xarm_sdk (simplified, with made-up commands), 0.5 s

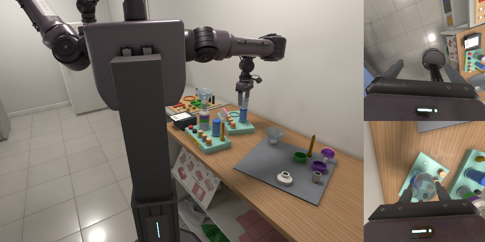R 411 -534 184, 0 1 -100, -58 81 1, 57. L 483 251 507, 0 0 -100, 0 -100 0, 110. Base. Camera -729 -56 662, 89 -9 -44, -12 -99 -5
right.set_servo_cartesian([410.7, -533.6, 183.6, 179.6, 0.2, -144.2])
right.set_gripper_position(438)
left.set_servo_cartesian([483.0, 251.0, 506.8, 180.0, 0.0, 0.0])
left.set_gripper_position(850)
base.move(0.0, 0.0, 0.0)

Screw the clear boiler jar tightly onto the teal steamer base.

right.set_servo_cartesian([512.7, -531.4, 162.8, 179.9, -0.1, -124.7])
right.set_gripper_position(409)
left.set_servo_cartesian([483.4, 251.0, 506.6, 180.0, 0.1, 0.0])
base.move(0.2, 0.0, 0.0)
